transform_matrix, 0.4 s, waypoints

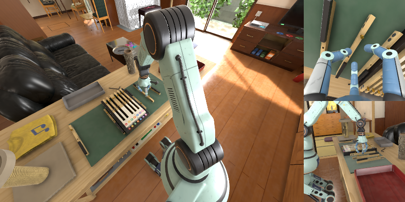R 435 -167 68, 0 0 -100, 3 100 0, 40, tips 0 -16 146, 30 17 147, -30 17 147. Base. Camera 29 159 673, 41 -40 -82, -70 -71 0
matrix: -1.000 0.031 -0.004 0.435 0.031 1.000 -0.003 -0.167 0.004 -0.003 -1.000 0.068; gripper: 0.040; thumb: 0.000 -0.016 0.146; index: 0.030 0.017 0.147; middle: -0.030 0.017 0.147
base: 0.000 0.000 0.000

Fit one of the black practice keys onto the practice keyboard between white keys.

matrix: -1.000 0.003 -0.002 0.435 0.003 1.000 -0.003 -0.168 0.002 -0.003 -1.000 0.058; gripper: 0.039; index: 0.026 0.015 0.147; middle: -0.026 0.015 0.147
